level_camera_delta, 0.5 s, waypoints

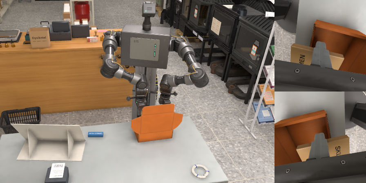R 61 1189 1636, -1 100 5, -24 -5 97, 0. L 246 1189 1681, 0 100 5, 24 5 -97, 0. Base. Camera 2162, 2 52 85, 100 -4 0

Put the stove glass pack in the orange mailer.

R520560446493501496500 L508561441493501500500 B500500500
